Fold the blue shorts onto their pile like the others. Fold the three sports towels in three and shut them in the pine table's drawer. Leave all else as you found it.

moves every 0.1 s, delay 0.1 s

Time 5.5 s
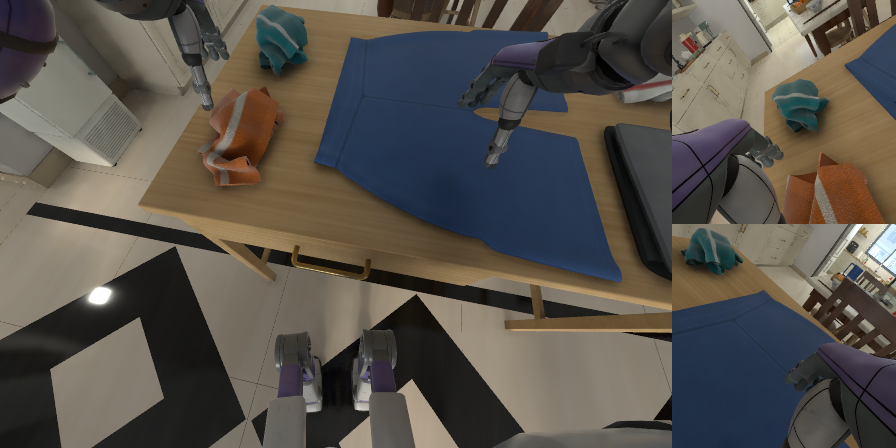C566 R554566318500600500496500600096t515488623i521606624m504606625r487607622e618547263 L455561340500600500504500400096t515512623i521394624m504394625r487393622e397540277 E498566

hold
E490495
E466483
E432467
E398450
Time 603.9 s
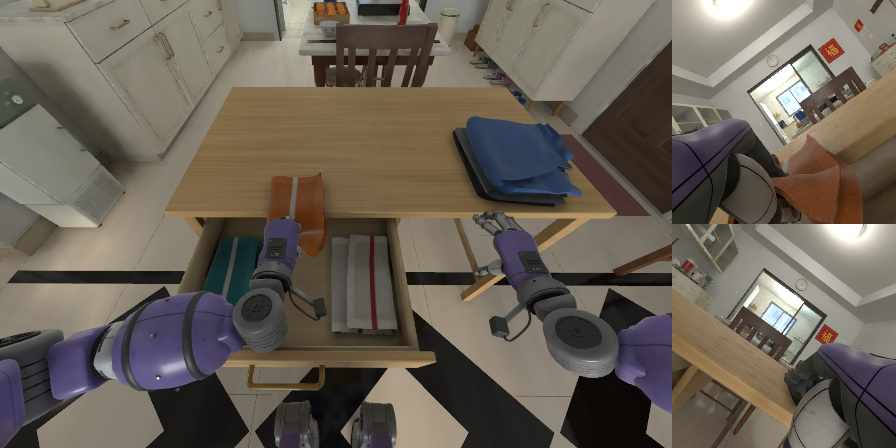C554 R579611315500579561500439579096t515488623i521605624m504606625r488607622e627541234 L479613322500579562500562421002t516466625i521449626m503450626r488452622e406584254 E500554

L500505480488500500500
L500506481488500500500
L500508481488500500500
L500509482488500500500
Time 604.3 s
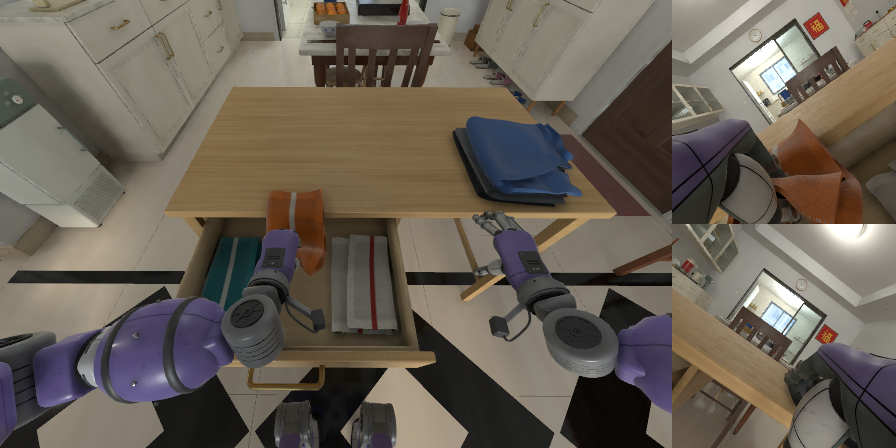C554 R579611315500579561500439579096t515488623i521605624m504606625r488607622e627541234 L479615314501588548500548412002t516467625i521449626m504450626r488452622e404584253 E500554

L500511483487500500500
L500512485487500500500
L500514485487500500500
L500515485487500500500e500499502
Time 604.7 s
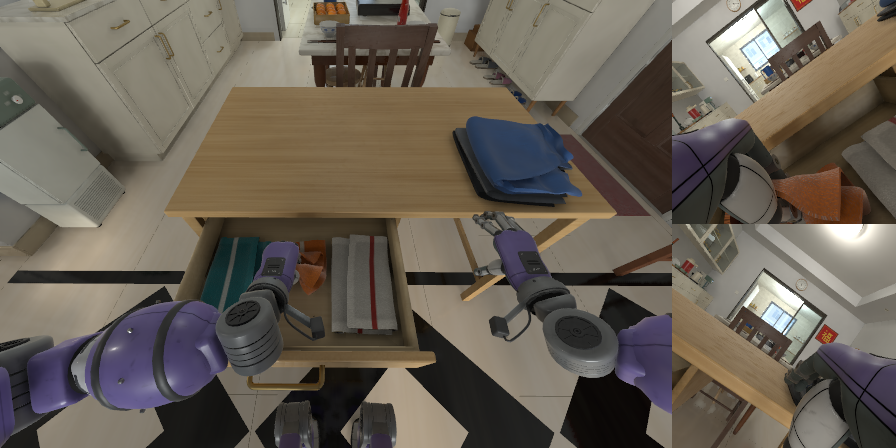C554 R579611315500579561500439579096t515488623i521605624m504606625r488607622e627541234 L479620306501595532500532405002t516467625i521449626m504450626r488452622e404584252 E500554

L500516485488500500500
L500516486488500500500
L500516486489500500500
L500516486489500500500
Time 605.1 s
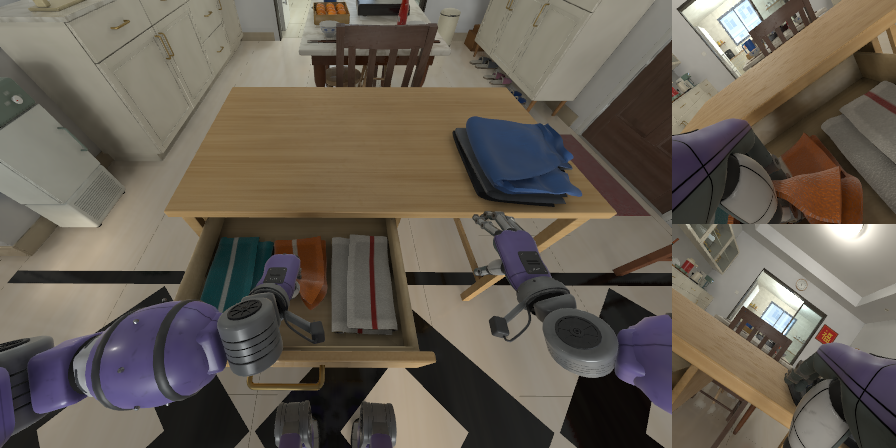C554 R579611315500579561500439579096t515488623i521605624m504606625r488607622e627541234 L479627300501599515500515401002t516467625i521449626m504450626r488452622e404584252 E500554

L500516486490500500500
L500515487492500500500t505452473
L500513489494500500500
L500509492496500500500
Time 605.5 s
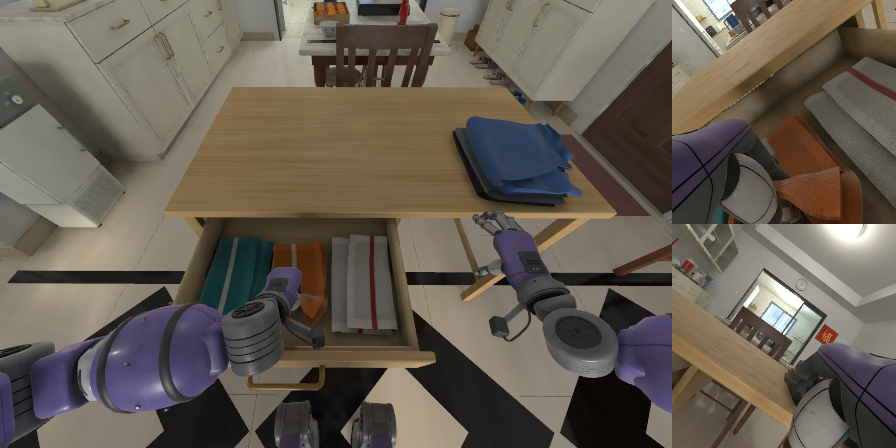C554 R579611315500579561500439579096t515488623i521605624m504606625r488607622e627541234 L479633294501600503500503400002t517467625i521449626m504451626r488452622e405585250 E500554

L500505496497500500500
hold
L500500500
hold
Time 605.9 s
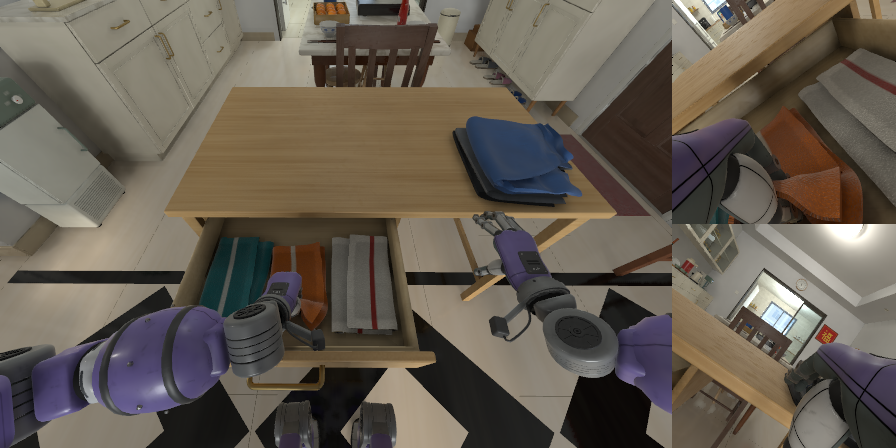C554 R579611315500579561500439579096t515488623i521605624m504606625r488607622e627541234 L479635292501600500500500400002t517467625i521449626m504451625r488452622e405585250 E500554

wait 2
L500500499t505453474i497527485m501513492
L500500498t503462483i498520491m501509495r500499500
L500500497499500500500t500483495i500500499m500497499r499492500
L500499497498500501500t498493499i500497500m499496500r500493500
L499499496t498498499i500488501m499490500r500489500
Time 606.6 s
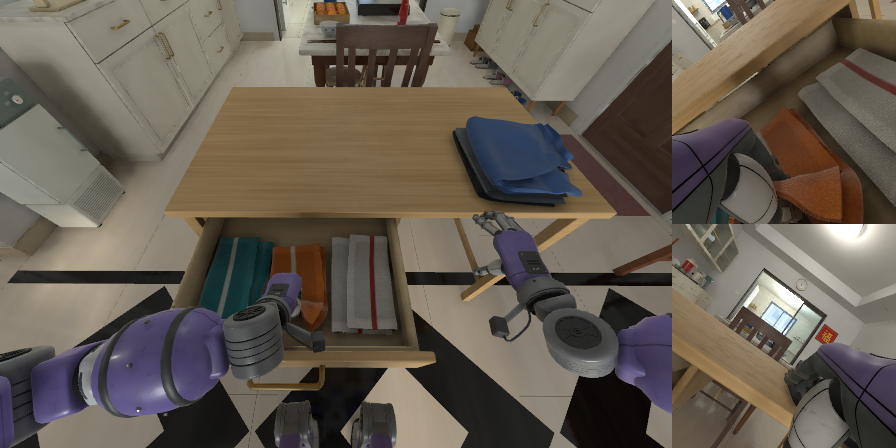C554 R579611315500579561500439579096t515488623i521605624m504606625r488607622e627541234 L479635291501600499500499400004t517468626i521449626m505449626r488450622e405586249 E500554

L500499496498500500500t498492498i500494499m499496500r500498500
L500500496t498496497i500488498m500492499r500494500
L500499496498500500500t499495497i500496496m500498499r500499500e499498503
L500499496498500500500t499502498i500492497m501493499r500494500
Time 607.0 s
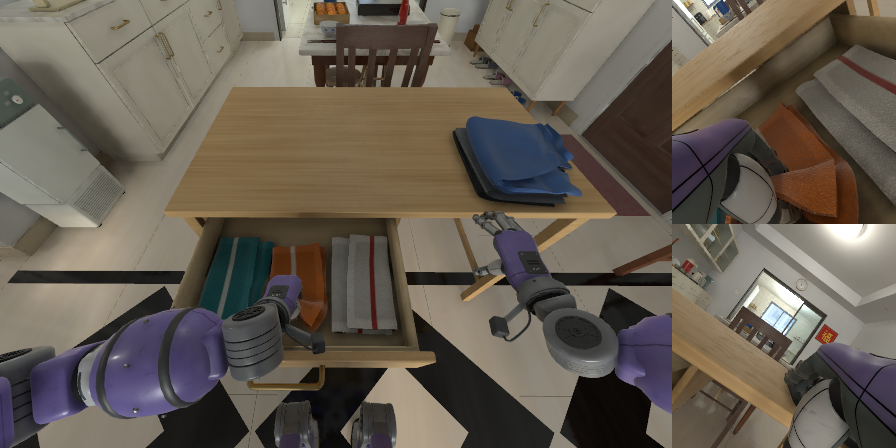C554 R579611315500579561500439579096t515488623i521605624m504606625r488607622e627541234 L479635290500600497500497400010t515466625i521440626m503441626r487443622e405586249 E500554

L500499496497500500500t499504499i500494498m501494499r500495500
L500499496495500500500t499511500i500489499m501488500r500490500
L500498497493500500500t500510500i500497501m500494500r500493500
L500497498491500500500t501511501i500497502m500494501r500491500
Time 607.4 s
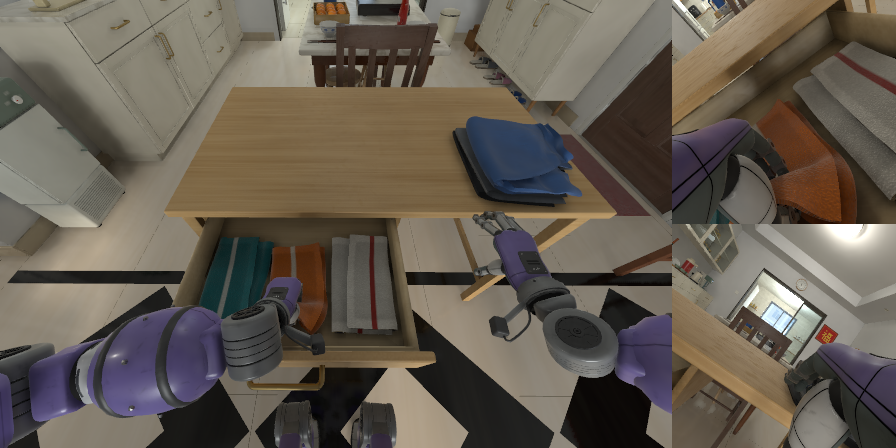C554 R579611316500579561500439579096t515488623i521605624m504606625r488607622e627541234 L479635288500600493500493400023t514469623i521429623m504432624r487435622e405585250 E500554

L500497498491500500500i500499502r500493500
L500496497491500500500t501507501i500496501m500496500r500493500
L500496497491500500500t500504501i500498501m500497500
L500496498493500500500t500504500i500497500m500496500r500496500
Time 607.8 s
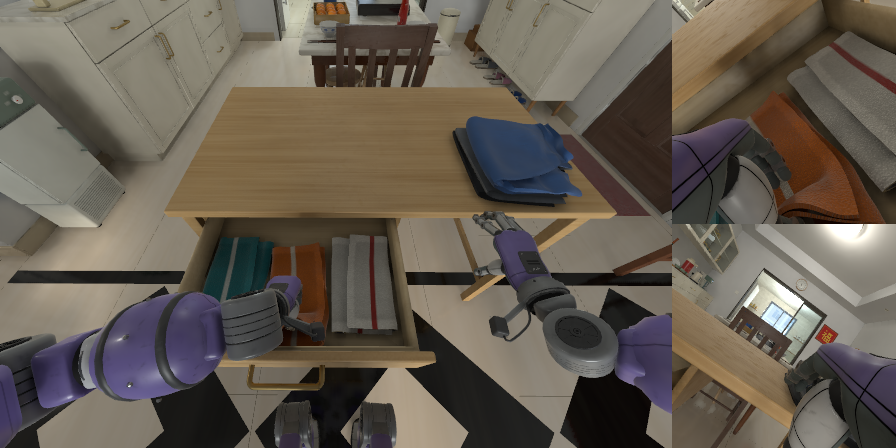C554 R579611315500579561500439579096t515488623i521605624m504606625r488607622e627541234 L479633286500598480500480402039t515480624i521426625m504426625r487425622e405585253 E500554

L500497499495500500500t500502500i500498500
L500499499497500500500
hold
hold
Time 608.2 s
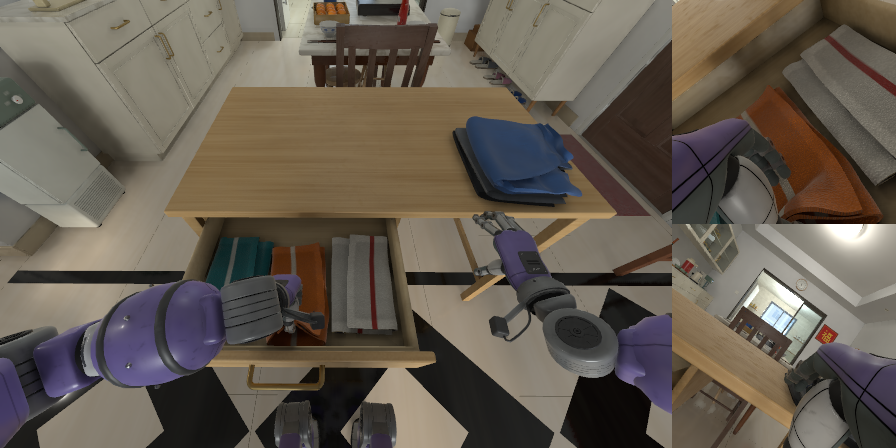C554 R579611315500579561500439579096t515488623i521605624m504606625r488607622e627541234 L479632285500596473500473404046t515484624i521423625m504422625r487422622e406584254 E500554

L500500500
Lt500502500i500498500m500499500r500499500
L500499498499500500500
L500498496
L500496495498500500500t500502500i500499500m500498500r500498500
L500496496
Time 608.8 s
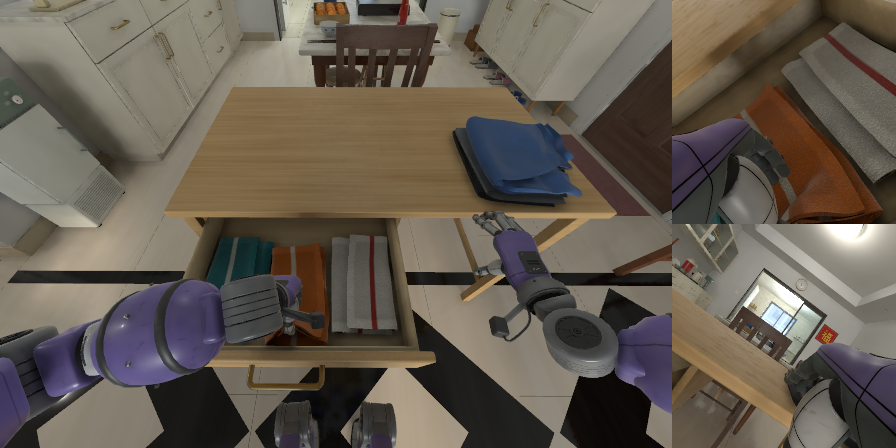C554 R579611315500579561500439579096t515488623i521605624m504606625r488607622e627541234 L479632284500596472500472404049t515485624i521421625m504421625r487421622e406584254 E500554

L500495497
L500495497499500501500
L500494498
L501494499499500500500
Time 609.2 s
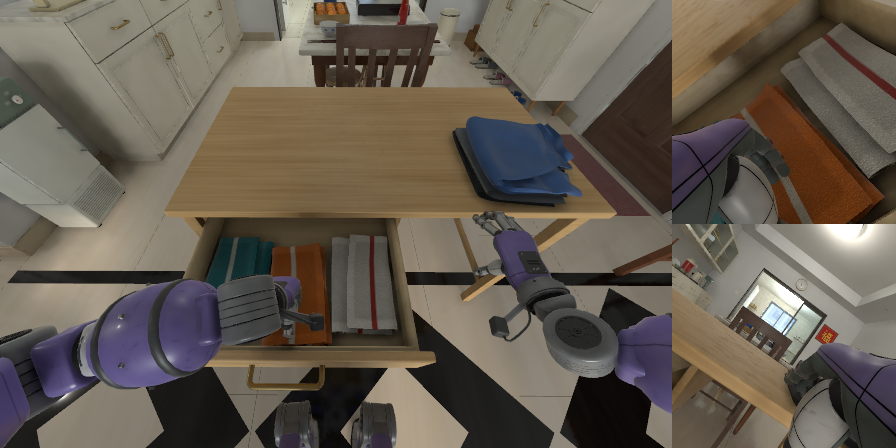C554 R579611315500579561500439579096t515488623i521605624m504606625r488607622e627541234 L479630283500595470500470405052t515487624i521420625m504420625r487419622e406584254 E500554

L500494499
L500494499
L500494500
L500494500
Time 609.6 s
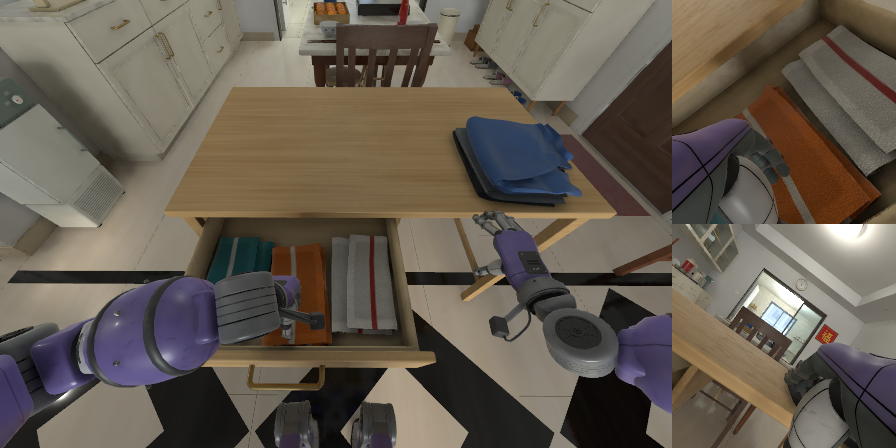C554 R579611315500579561500439579096t515488623i521605624m504606625r488607622e627541234 L479627282500595469500469405052t515487624i521420625m504419625r487419622e406584255 E500554

L500494500
L500495500
hold
L500499499
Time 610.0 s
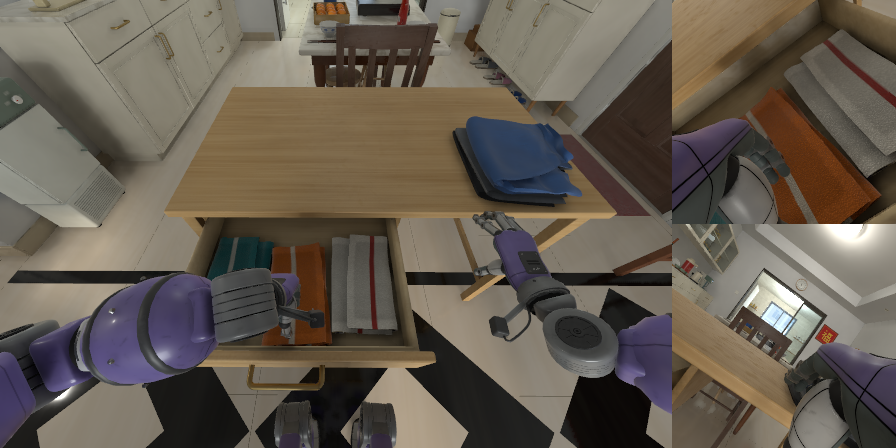C554 R579611315500579561500439579096t515488623i521605624m504606625r488607622e627541234 L479625282500595469500469405052t515487624i521420625m504419625r487419622e406584256 E500554

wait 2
L500500500
Lt500498500i500501500m500501500r500501500
L499501504502500500500t500496500e497497502
L497502508506500500500t500499500
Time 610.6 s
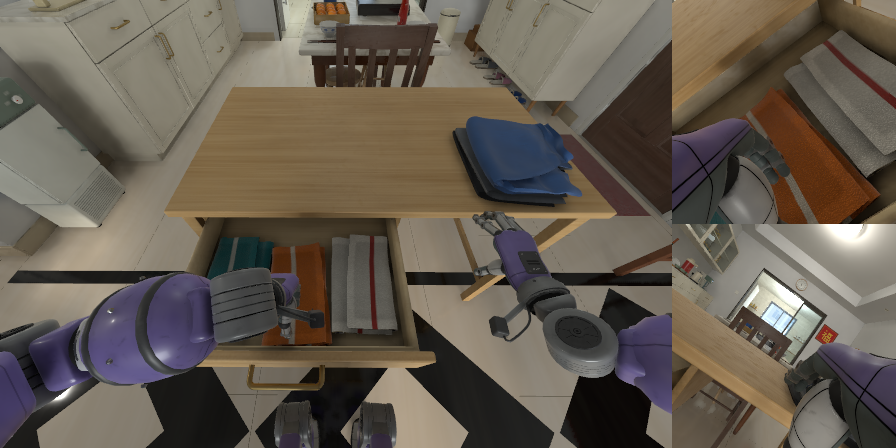C554 R579611315500579561500439579096t515488623i521605624m504606625r488607622e627541234 L479625282500595469500469405051t515487624i521420625m504420625r487419622e406584256 E500554

L494503512510500500500t500499500m500501500r500504500
L492503515513501500500t501485498i500508499m500504499r500506500
L490503517515501500500t500497500i500503500m500503500r500503500
L489502516516500500500t500496500i500504500m500504500r500505500
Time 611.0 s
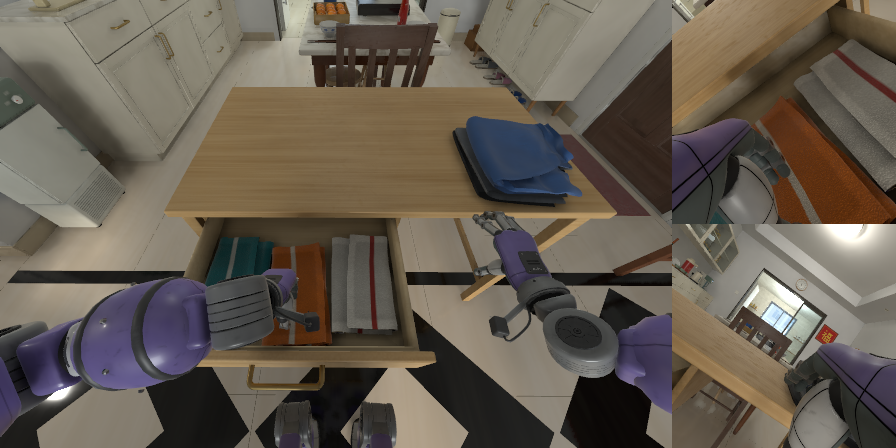C554 R579611315500579561500439579096t515488623i521605624m504606625r488607622e627541234 L477626287500598481500481402045t515482624i521423625m504421625r487423622e403582255 E500554

L488501513516499500500t499500501i500503501m500504501r500505500
L488500511516500500500m500504500r500505500
L487499511516500500500t500497500i500504500m500505500r500505500
L487498510516500500500t500496500i500505500m500505500r500504500
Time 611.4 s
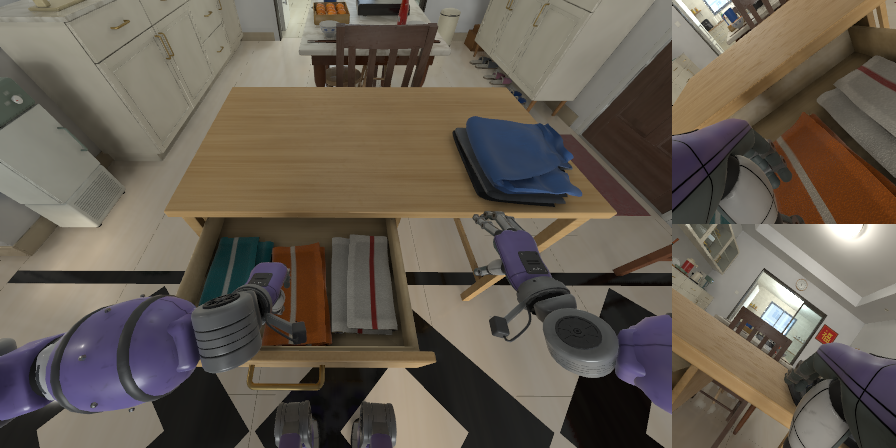C554 R579611315500579561500439579096t515488623i521605624m504606625r488607622e627541234 L472626294499600503500503400035t515477624i521428625m504426625r487429622e398580249 E500554

L486496508516500499500t500496500i500505500m500505500r500505500
L486495507515500499500t500496500i500505500m500505500r500504500e487488488
L485494504515500500500t500496500i500505500m500505500r500505500
L485494503516500500500t500496500i500505500m500505500r500504500
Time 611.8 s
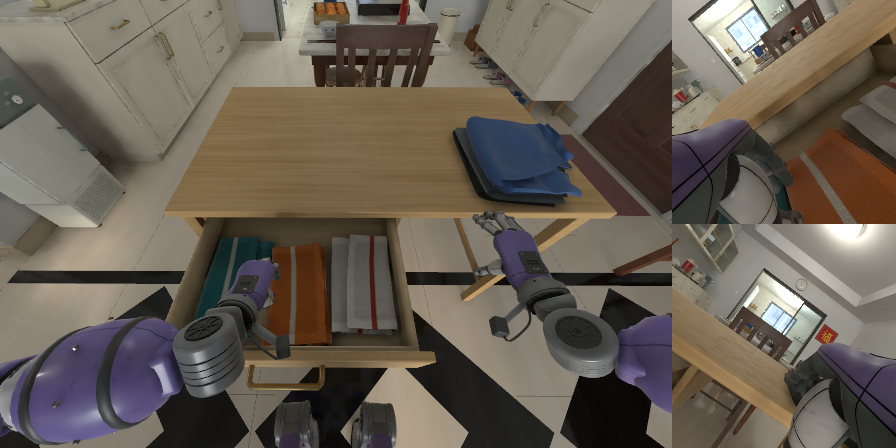C554 R579611316500579561500439579096t515488623i521605624m504606625r488607622e627541234 L467625298500597525500525403025t515473624i521434625m504432625r487434622e393576243 E500554

L485494499516500500500t500496500i500505500m500505500r500504500
L486493498515500500500t500496500i500505500m500505500r500504500
L486491498515500500500t500496500i500504500m500505500r500504500
L486490498516500500500t500496500i500504500m500505500r500504500
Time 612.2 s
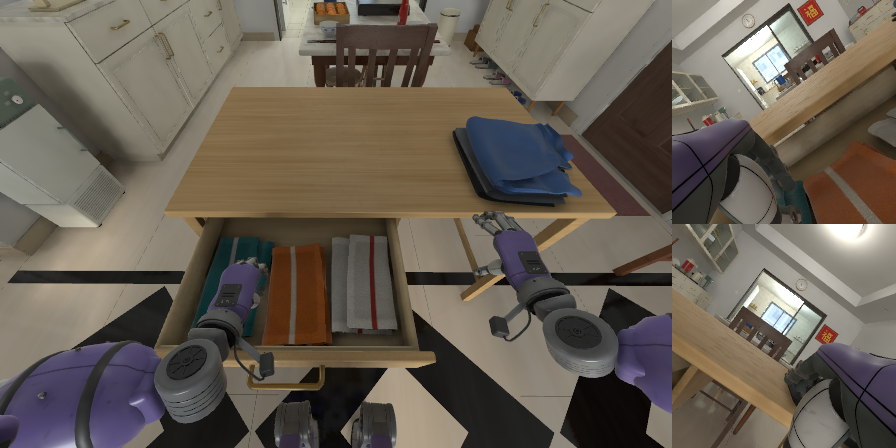C554 R579611316500579561500439579096t515488623i521605624m504606625r488607622e627541234 L461622299500589545500545411014t515468624i521440626m504438625r487439622e389572237 E500554

L485490497516500500500t500495500i500504500m500505500r500504500
L485489497516500500500t500495499i500504499m500501500r500505500
L488490497513500500500t501484494i499510496m500504498r500506500
L492492498510500500500t500498500i500504500m500503500r500503500
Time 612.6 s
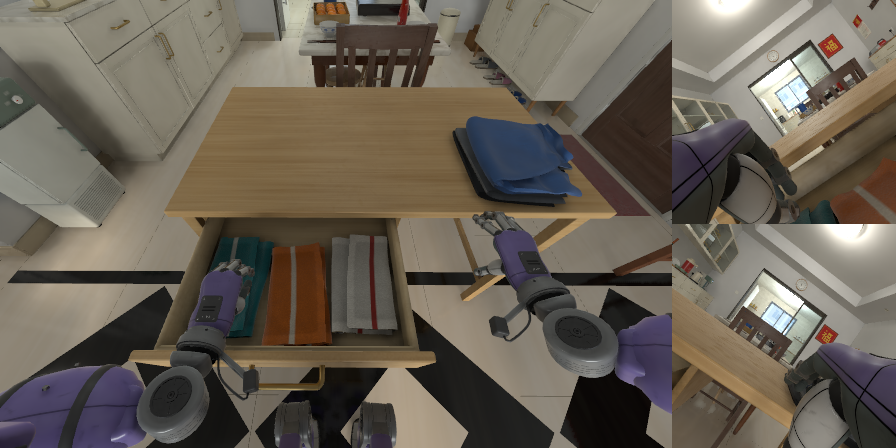C554 R579611316500579561500439579096t515488623i521605624m504606625r488607622e627541234 L455617299500577564500564423004t515463624i521444625m504444625r487444622e386568232 E500554

L495496499506500500500t500500501i500502501m500504500r500503500
L497498500i500502501m500503501
Lt500497501m500503500
Lt501491497i499506498m500502499
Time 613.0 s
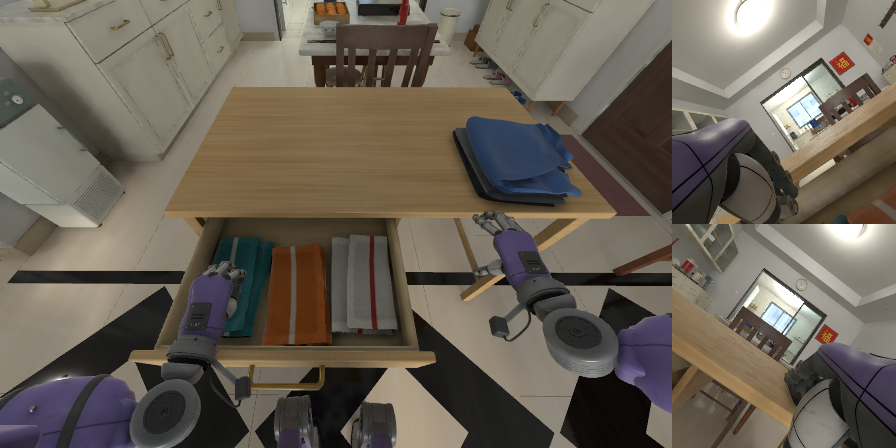C554 R579611315500579561500439579096t515488623i521605624m504606625r488607622e627541234 L452615298500571571499571429000t515460624i521448626m504448625r487449622e385567231 E500554

Lt503474488i499516493m500507496
Lt505463478i498523488m500511494 B494500500
Lt504473486i498518491m500508496 B483500500
Lt503485493i496512495m501505498 B467500500
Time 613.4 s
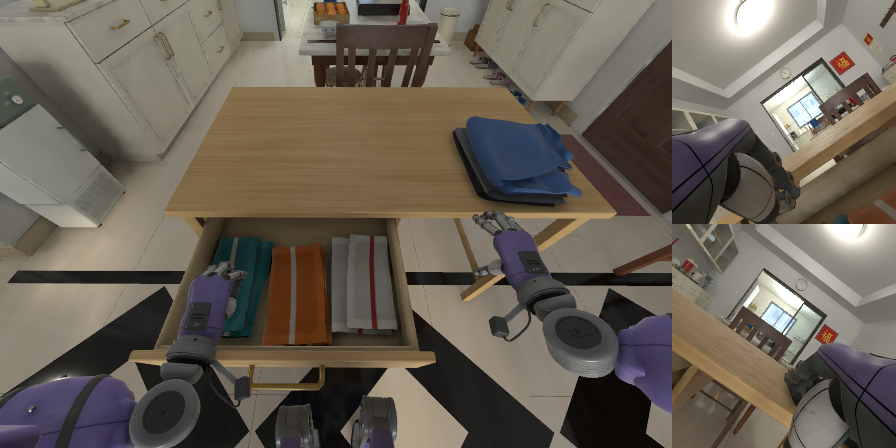C555 R579611315500579561500439579096t515488623i521605624m504606625r488607622e627541233 L452615298500571571500571429000t514453622i523450625m503451624r487449622e385566230 E500554

Lt503497498i499505498m502502499 B453500500
Lt502505501i501501500m501500500 B443500499
Lt501506501i502501500m501500501 B439500499
Lm500499501 B439500499
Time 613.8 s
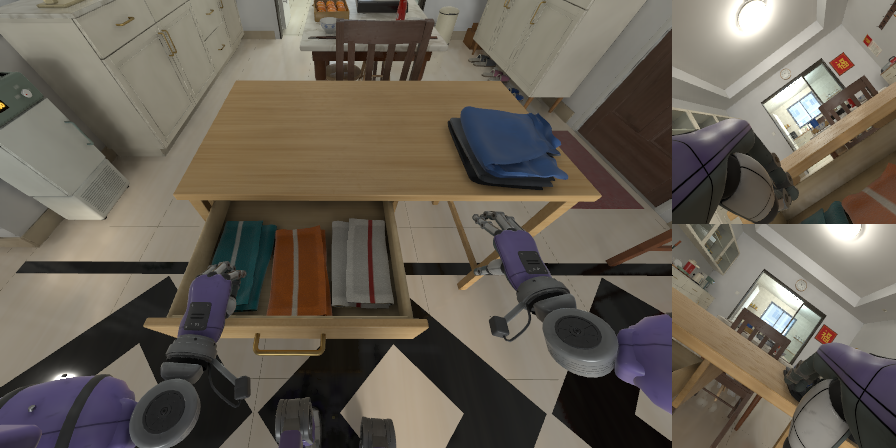C554 R579611316500579561500439579096t515488623i521605624m504606625r488607622e627541234 L452614298500571571500571429000t513452621i522449626m503450624r487449622e385567231 E500554

B444500500
Lt500504501 B454500500
Li501500500 B468500500
Lt500504500 B484500500
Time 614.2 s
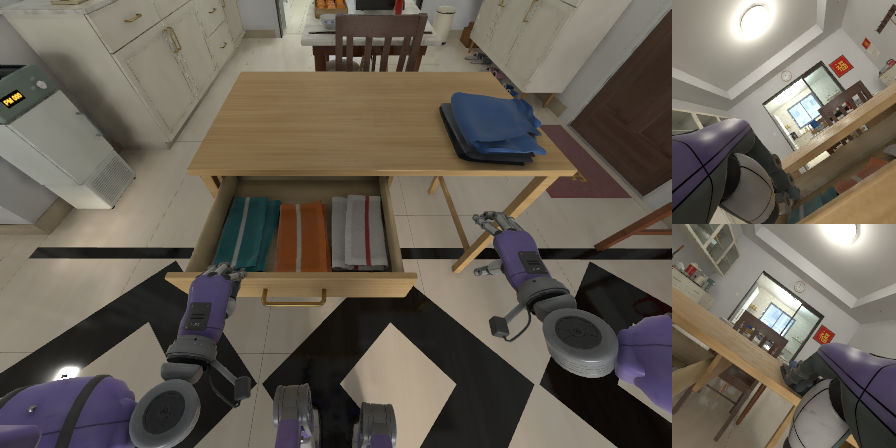C554 R579611316500579562500438579096t515488623i521605624m504606625r488607622e627541235 L452614299500570571500571430000t513454621i523450626m503451625r487449622e385567232 E500554

Lt499504500
hold
Lt499503501
hold
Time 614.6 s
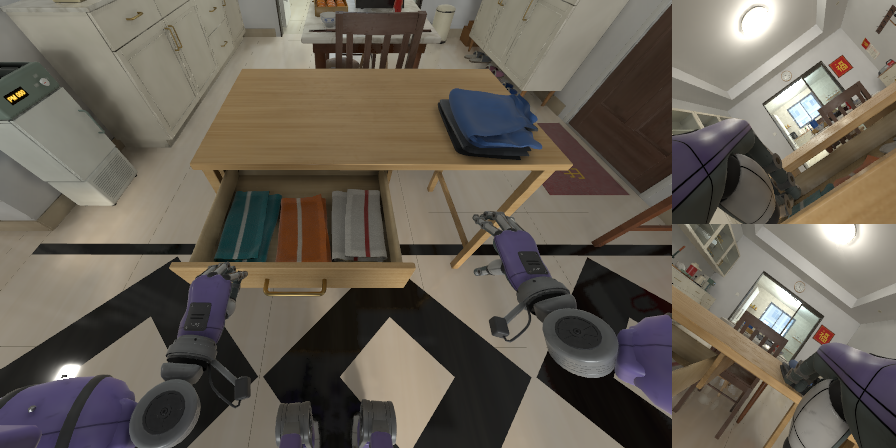C554 R579611315500579561500439579096t515488623i521605624m504606625r488607622e627541234 L452614298500571571500571429000t513456620i524449626m503450625r487449622e385567231 E500554

Li499500500
hold
hold
L498512500501500500500i500501500
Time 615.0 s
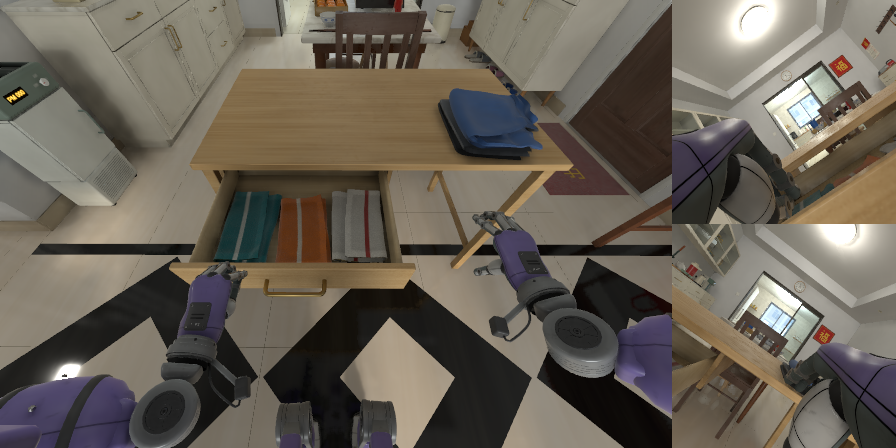C554 R579611315500579561500439579096t515488623i521605624m504606625r488607622e627541234 L452614298500571571500571429000t513457621i523449626m503449625r487449622e385567231 E500554

L497524499502500500500t499500501
L497529499502500500500
L499528501502499500500i499501500m500501500
L499526508502499500500t500499500
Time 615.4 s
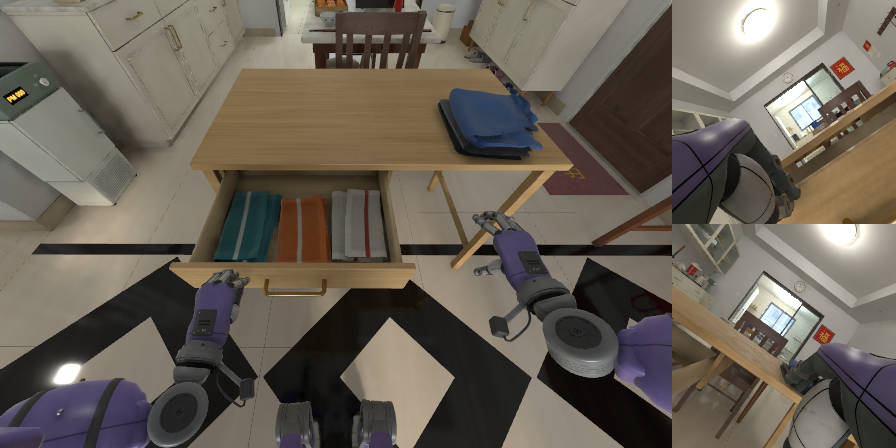C554 R579611315500579561500439579096t515488623i521605624m504606625r488607622e627541234 L451623298500569572500572431000t513457622i523450626m503449626r487449622e387570230 E500554

L500523514502500500500m501501499
L500514515m501501499
L500505511501500500500
L500501509
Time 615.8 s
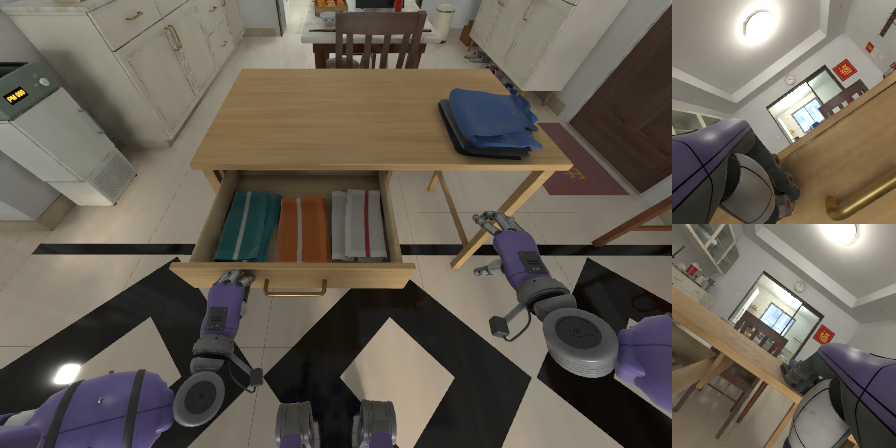C554 R579611316500579561500439579096t515488623i521605624m504606625r488607622e627541234 L451631303500567574500574433000t513457622i522449626m504451624r487449622e391576231 E500554

L500501511
L500501510i500501500
Lt499499499
Lm499497501
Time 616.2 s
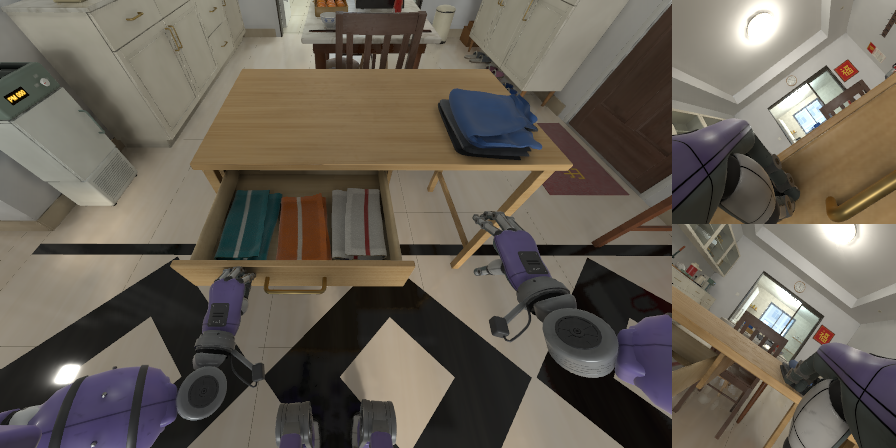C554 R579611316500579561500439579096t515488623i521605624m504606625r488607622e627541234 L451631305500566575500575434000t513458622i522451625m504452624r487449622e392576232 E500554

hold
L499501507
L499501512t500499500
L499501519
L499502527500500500500t500499499e503502514
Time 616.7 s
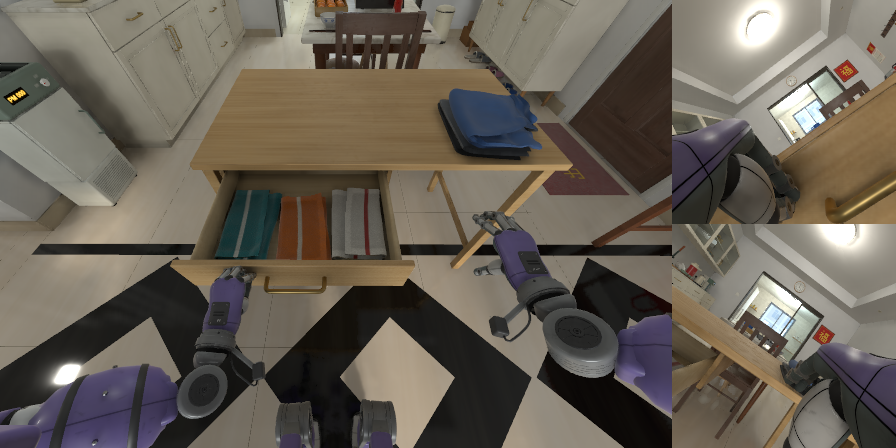C554 R579611316500579561500439579096t515488623i521605624m504606625r488607622e627541234 L452630306500566575500575434000t513459622i522452625m504453623r487449622e392577233 E500554

L498502532m499495502
L498502535500500500500
L499502535501500500500
L499502536
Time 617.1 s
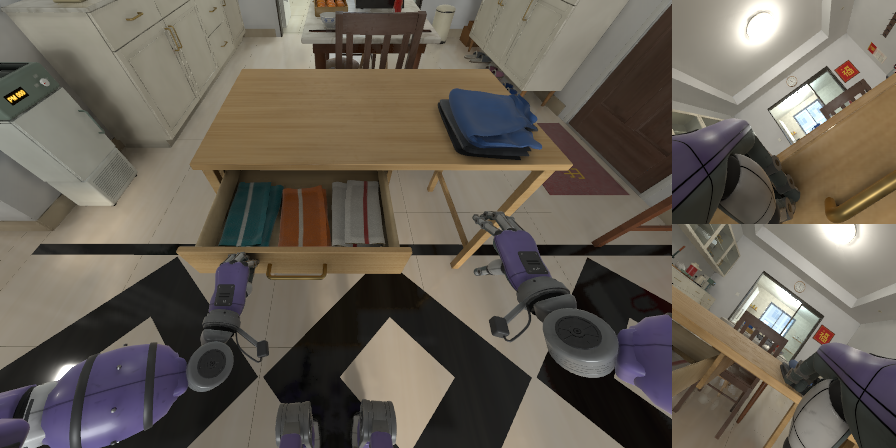C554 R579611316500579561500439579096t515488623i521605624m504606625r488607622e627541234 L452631315500566575500575434000t513460622i522452625m504454623r487449622e393578237 E500554

L498502535
L498502536500500500500
L498502535e508503518
L499501536501500500500
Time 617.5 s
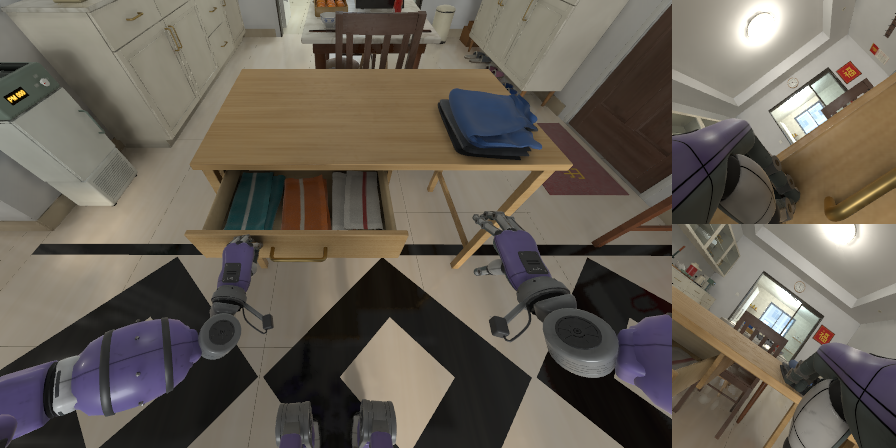C554 R579611316500579561500439579096t515488623i521605624m504606625r488607622e627541234 L452631328500564576500576436000t513460622i522452625m504454623r487449622e396580242 E500554

L499501535
L499502535i500499500
L498502535500501500500t501499499m499494502
L498502535501501500500m499494502
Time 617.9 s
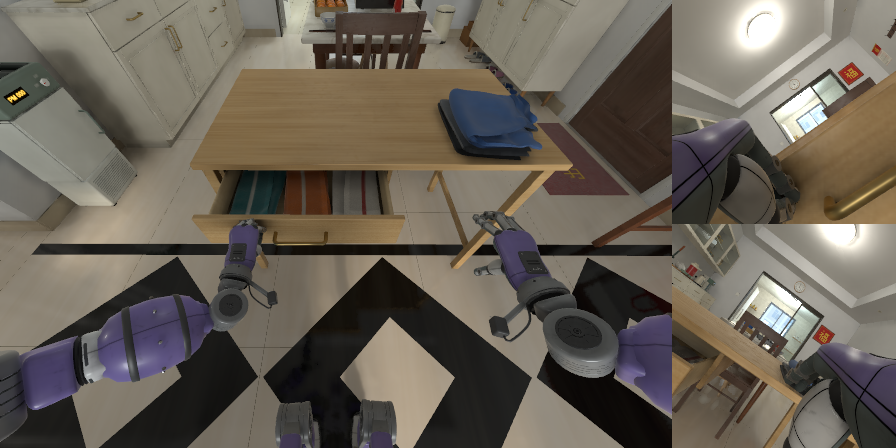C554 R579611316500579561500439579096t515488623i521605624m504606625r488607622e627541234 L452631340500563577500577437000t513460622i522453625m504454623r487449622e400582248 E500554

L499502535m499494503
L499502535e513502520
L499502535500500500500e513501521
L499502535501500500500e515501521
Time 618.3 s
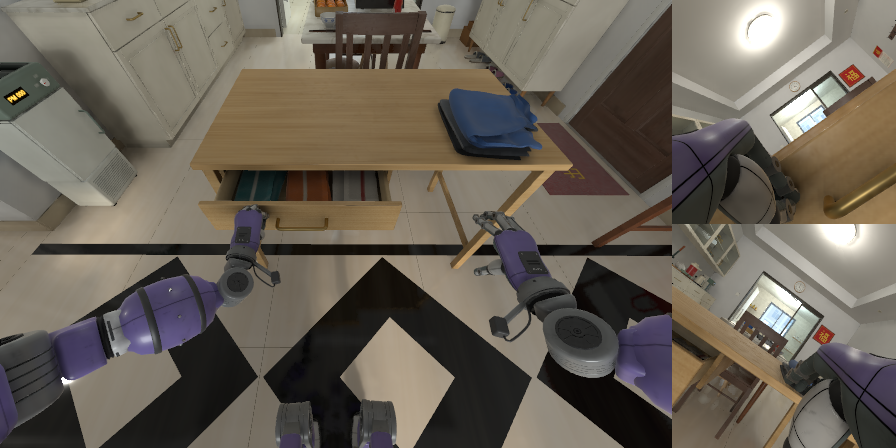C554 R579611316500579561500439579096t515488623i521605624m504606625r488607622e627541234 L452631352500562579500579438000t513461621i522453624m504454623r487449622e405583254 E500554

L499502535t500498500
L499502534
L499502535500500499500
L499502535
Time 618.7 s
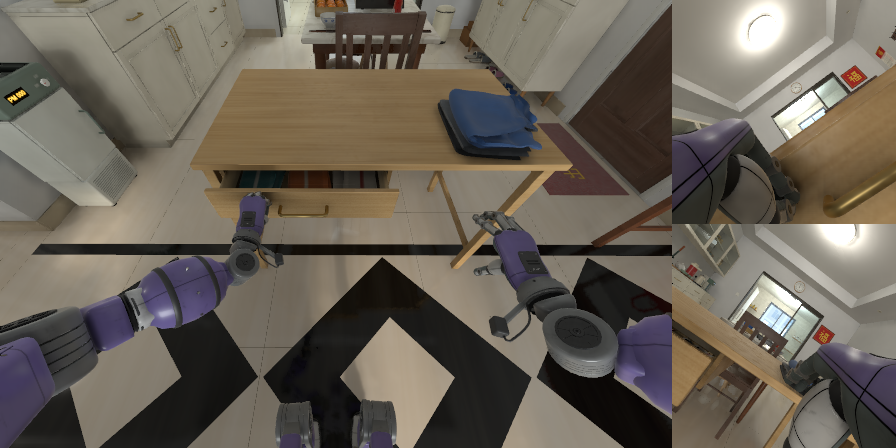C554 R579611316500579561500439579096t515488623i521605624m504606625r488607622e627541234 L452632364500561580500580439000t513461622i522454624m504454623r487449622e410584262 E500554

L499502535500500500500
L499502528t500499499
L499502521500500500500i501497501m498493503
L499501513
